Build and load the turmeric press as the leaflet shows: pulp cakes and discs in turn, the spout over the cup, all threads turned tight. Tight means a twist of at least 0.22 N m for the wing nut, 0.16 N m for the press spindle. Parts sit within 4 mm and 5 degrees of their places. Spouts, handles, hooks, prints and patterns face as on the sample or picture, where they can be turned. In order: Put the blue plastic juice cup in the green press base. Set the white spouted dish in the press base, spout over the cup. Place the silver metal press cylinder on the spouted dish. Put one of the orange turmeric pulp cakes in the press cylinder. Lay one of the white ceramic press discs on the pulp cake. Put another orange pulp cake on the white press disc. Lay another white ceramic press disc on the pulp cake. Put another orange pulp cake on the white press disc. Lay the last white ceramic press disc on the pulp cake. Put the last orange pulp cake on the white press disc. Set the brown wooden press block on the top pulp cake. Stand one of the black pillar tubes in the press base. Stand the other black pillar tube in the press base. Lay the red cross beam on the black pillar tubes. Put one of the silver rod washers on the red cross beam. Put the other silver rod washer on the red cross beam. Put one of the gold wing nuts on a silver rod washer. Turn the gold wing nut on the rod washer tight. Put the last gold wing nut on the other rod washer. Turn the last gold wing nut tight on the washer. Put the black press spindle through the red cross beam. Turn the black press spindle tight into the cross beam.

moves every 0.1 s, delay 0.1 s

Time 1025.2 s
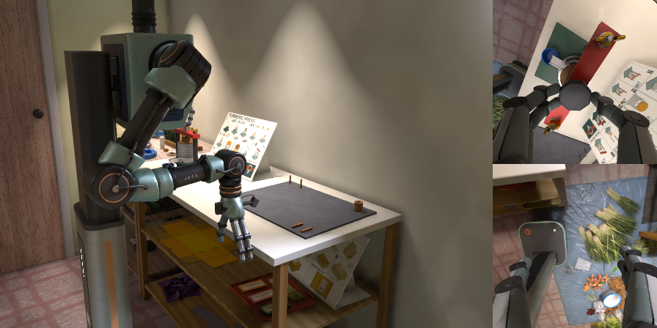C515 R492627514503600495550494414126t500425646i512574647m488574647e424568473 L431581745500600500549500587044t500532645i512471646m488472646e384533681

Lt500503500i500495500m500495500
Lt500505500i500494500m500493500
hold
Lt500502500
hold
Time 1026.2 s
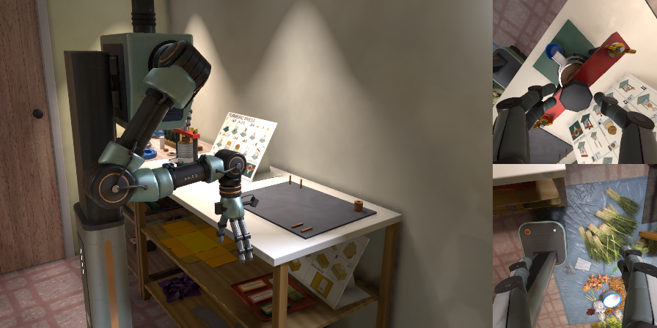C515 R492626514503600495550494414126t500425646i512574647m488574647e424568473 L430581745500600500508500600057t500538645i512464646m488464646e385533681

L500499499500445500500
L500499498500445500500
L500499498500445500500
L499498498501444500500
L499498499501445500500
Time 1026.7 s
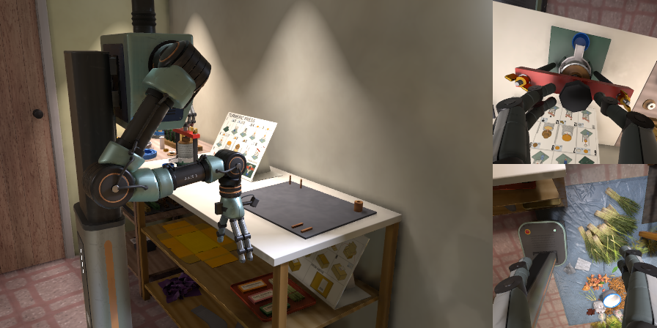C515 R492626514503600495550494414126t500425646i512574647m488574647e424568473 L431581745500600500426500567057t500538645i512464646m488464646e385533681

L500498499500443500500
L500499498500444499500
L500499498500445500500
L499499499500444500500
L500498499501444500500
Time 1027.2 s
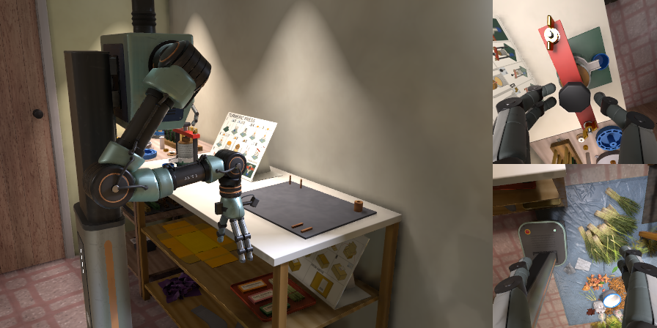C515 R492626514503600495550494414126t500425646i512574647m488574647e424568473 L430581745500600500408500461057t500538645i512464646m488464646e385533681

L500499498501445500500
L500499498500443500500
L500498499500444500500
L500498499500445500500
L499499498501444500500
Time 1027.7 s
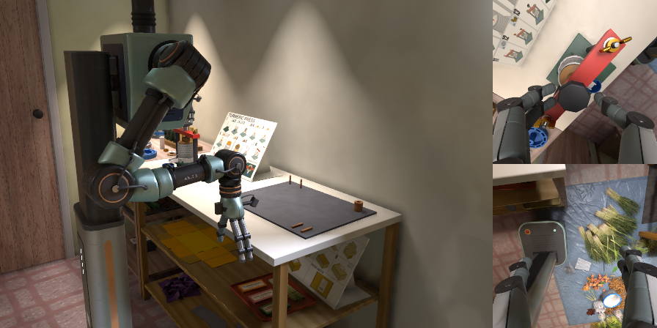C515 R492626514503600495550494414126t500425646i512574647m488574647e424568473 L431581745500600500474500403057t500538645i512464646m488464646e385533681

L499499498501444500500
L500498499501445500500
L500498499500443499500
L500499498500444499500
L500499498500445500500
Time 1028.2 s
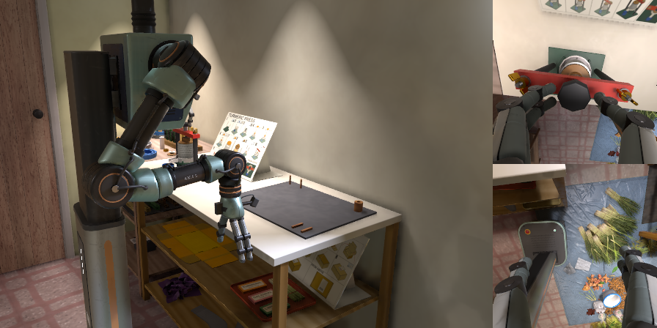C515 R492626514503600495550494414126t500425646i512574647m488574647e424568473 L430581745500600500577500436057t500538645i512464646m488464646e384533681

L500498499500444500500
L500498499501447500500
L499499499501459500500
L499499498500475500500
L499498498500489500500
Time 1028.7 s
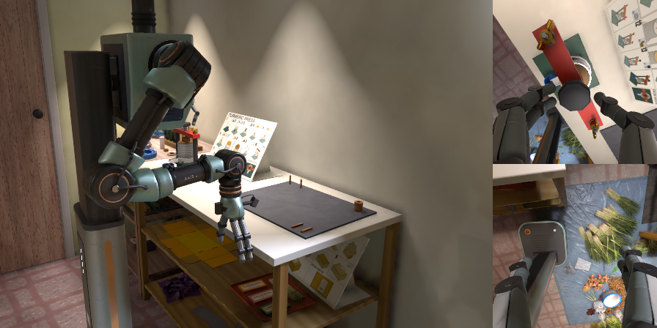C515 R492627514503600495550494414126t500425646i512574647m488574647e424568473 L430581745500600500598500518057t500538645i512464646m488464646e384533681

L500498499
hold
hold
Lt500496500i500504500m500504500
Lt500495500i500505500m500505500
Lt500495500
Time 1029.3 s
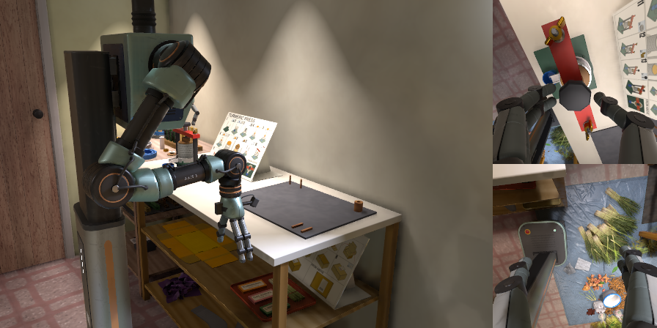C515 R492626514503600495550494414126t500425646i512574647m488574647e424568473 L430581745500600500597500523056t500537645i512464646m488465646e385533681

Lt500495500i500505500m500505500
Lt500495500i500505500m500505500
Lt500501500m500505500
Lt500501500i500499500m500505500
Lt500493498i500504499m500504499
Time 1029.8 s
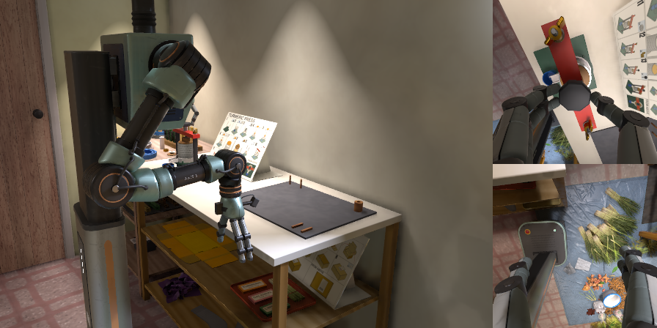C515 R492626514503600495550494414126t500425646i512574647m488574647e424568473 L430581745500600500597500523045t500533646i512470647m488472647e385533681

Lt500484496i500509498m500508498
Lt500478494i500514497m500512497
L500498498500503500500t500480495m500513497
L499499498500522500500i500515497
L499499498500542500500m500514496
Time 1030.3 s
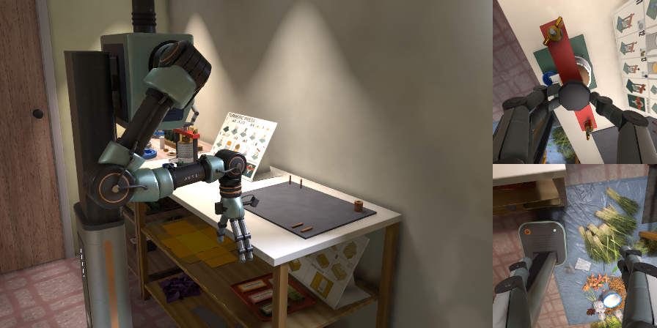C515 R492627514503600495550494414126t500425646i512574647m488574647e424568473 L431581745500600500599500510041t500529645i512471646m488472646e385533681

L499499498500551500500
L499499498500553500500
L500499498500554500500
L500499499500553500500
L500499499500554500500
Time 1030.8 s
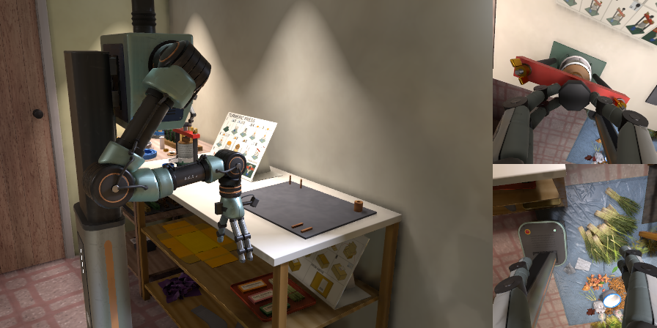C515 R492626514503600495550494414126t500425646i512574647m488574647e424568473 L430581745500600500572500431041t500529645i512471646m488472646e384533681

L500499498500554500500
L500499498500555500500
L500499499500553500500
L500499498500553500500
L501499498500553500500
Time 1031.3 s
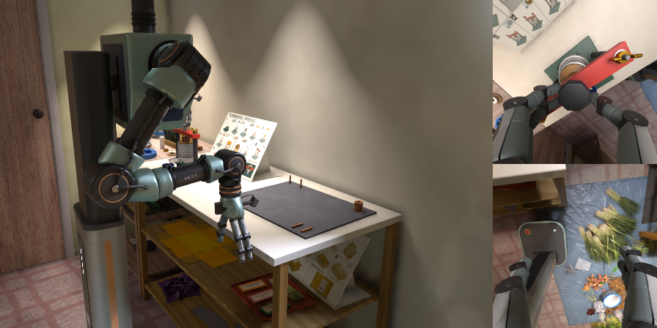C515 R492626514503600495550494414126t500425646i512574647m488574647e424568473 L430581745500600500472500404041t500529645i512471647m488472646e384533681

L501499498500553501500
L501499498500554501500
L501499498500554500500
L501499497499553500500
L501499497499554500500
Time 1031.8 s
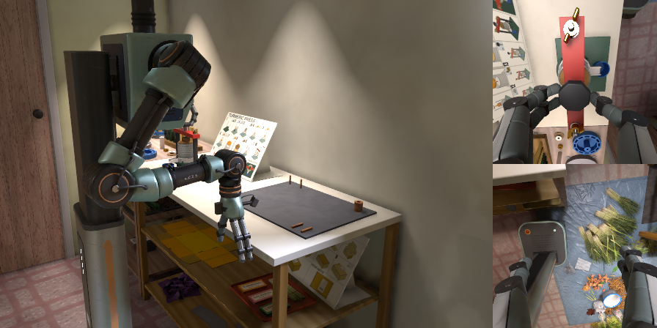C515 R492626514503600495550494414126t500425646i512574647m488574647e424568472 L430581745500600500405500470041t500529645i512471647m488472646e385533681

L501499497500553500500
L501499497500555500500
L500499497500553500500
L500499497500554500500
L500499497500554500500
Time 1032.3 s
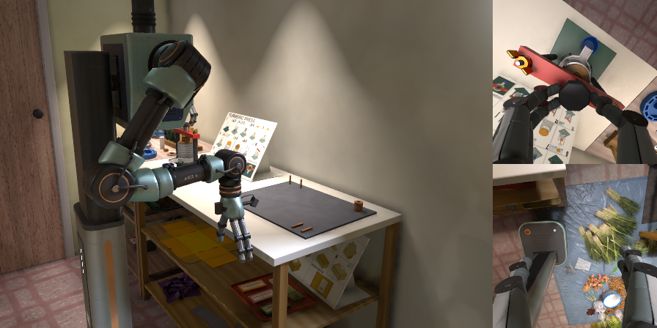C515 R492626514503600495550494414126t500425646i512574647m488574647e424568472 L430582746500600500422500563041t500530645i512472647m488472646e384533681

L500499497500554501500
L500499497500551501500
L500499497500536500500
L499499497499521500500
hold
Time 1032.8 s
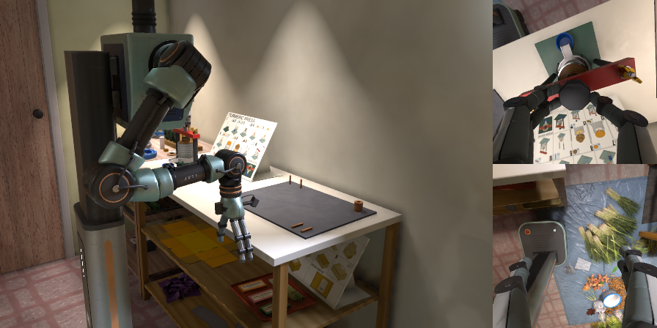C515 R492627514503600495550494414126t500425646i512574647m488574647e424568472 L431582746500600500485500599040t500530646i512472647m488474646e385533681

L498499497500504500500
hold
hold
L498499497500507500500t500478493i500517495m500514497
L498499497500514501500t500475491i500519494m500516495
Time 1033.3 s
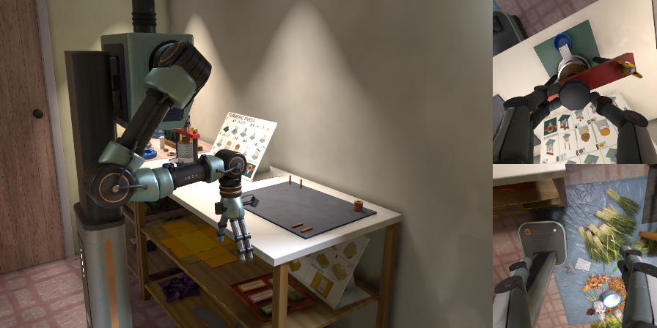C515 R492627514503600495550494414126t500425646i512574647m488574647e424568473 L431582746500600501488499599040t500530646i512472647m488474646e385533681

L497499497499515501500i500520494
L497499497499512501500
L496499497500507500500t500475491m500514496
L495499497500504500500
hold
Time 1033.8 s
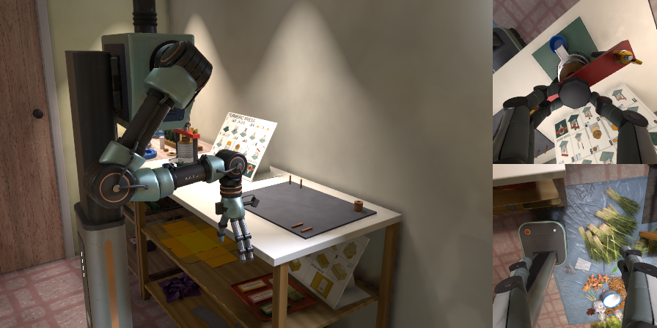C515 R492627514503600495550494414126t500425646i512574647m488574647e424568473 L432582745501600501505499600039t500529645i512471647m488476646e385533681

hold
Lt500481494i500516495m500510497
Lt500493498i500506499m500503499
Lt500501500i500499500m500499500
Lt500502500i500498500m500498500
Lt500502500i500496500m500497500
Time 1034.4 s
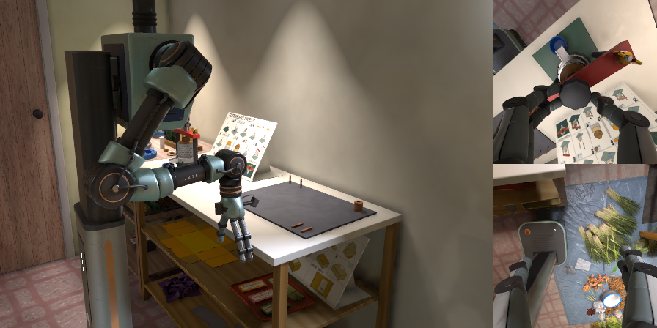C515 R492627514503600495550494414126t500425646i512574647m488574647e424568473 L431581745500600500507500600044t500533645i512470647m488474646e385533681

Lt500503500i500495500m500496500
Lt500511500i500488500m500485500
Lt500519500i500484500m500476500
Lt500514500m500482500
Lt500506500m500491500
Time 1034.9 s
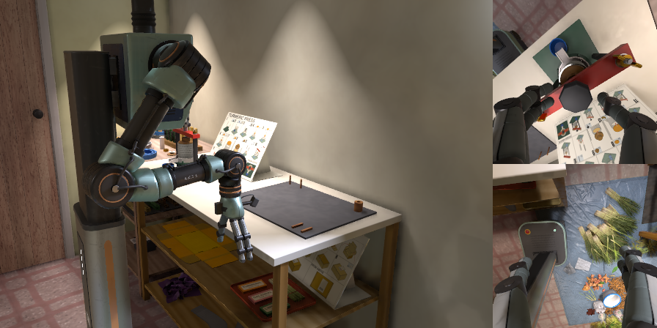C515 R492626514503600495550494414126t500425646i512574647m488574647e424568473 L430582745500600500507500600078t500549646i512455647m488453646e385533681

Lm500499500
hold
L500498499
L500494499
L500488498
L500479498
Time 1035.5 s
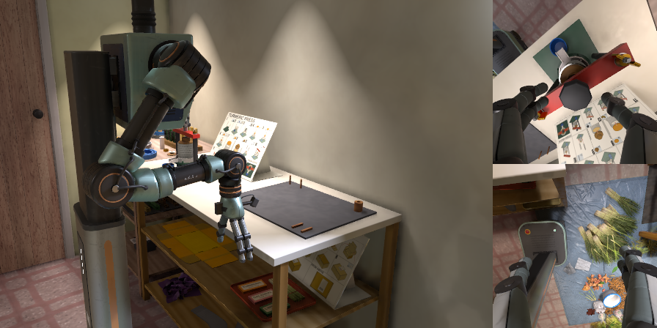C515 R492626514503600495550494414126t500425646i512574647m488574647e424568473 L431580745500600500507500600080t500549646i512452647m488452646e385532681

L499474499
L499477499
L500485498
L500492498
L499496499
